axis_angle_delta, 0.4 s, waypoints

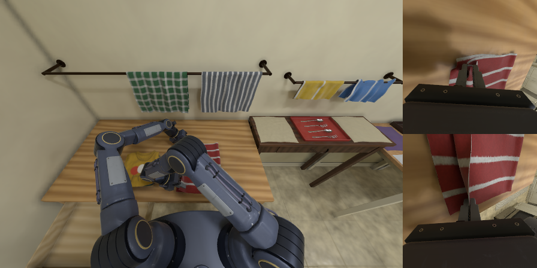R 320 102 848, -1 -59 -81, 0 -81 59, 2. L 615 100 849, 5 -53 -85, 0 -85 53, 12. Base. Head 0 49. Camera 52 2 1597, 66 0 -75, 0 -100 0

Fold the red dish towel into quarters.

right position: 0.0 0.0 0.0; rotation: -0.98 -0.17 -0.01 0.1; gripper: 0.0
left position: 0.0 0.0 0.0; rotation: 0.68 -0.73 -0.07 0.2; gripper: 1.8
base: 0.0 0.0 0.0
head: -0.1 0.0
